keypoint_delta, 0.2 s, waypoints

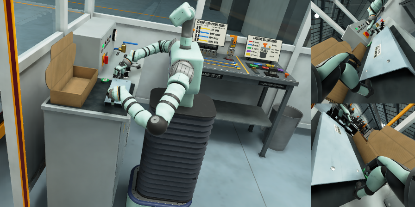R -151 743 1699, -22 95 -22, -68 -31 -66, 7, tips 13 13 91, 17 31 58, 5 34 54. L -146 739 1382, -18 92 35, 44 39 -81, 31, tips 13 -9 91, 13 -70 92, 5 -37 62. Base. Camera 1676, 7 46 88, 99 -15 0

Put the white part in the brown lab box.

R500513493503502503497500497i500502497m500500500 L500512508502503496498499504t500500500i500500500m500500500 B500500500
